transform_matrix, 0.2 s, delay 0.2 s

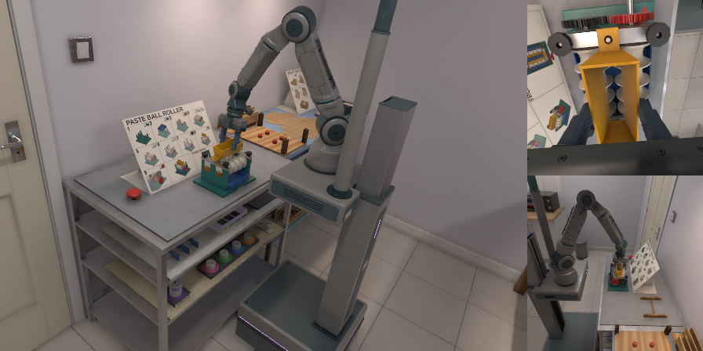R 427 153 183, 0 21 -98, -100 1 0, 55. Base. Camera -427 1211 804, 47 -74 -48, -80 -58 12
matrix: -0.006 -1.000 -0.002 0.427 -0.978 0.005 0.208 0.153 -0.208 0.003 -0.978 0.183; gripper: 0.055
base: 0.000 0.000 0.000

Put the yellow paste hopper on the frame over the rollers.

matrix: -0.007 -1.000 0.001 0.427 -0.978 0.007 0.207 0.153 -0.207 0.001 -0.978 0.173; gripper: 0.050
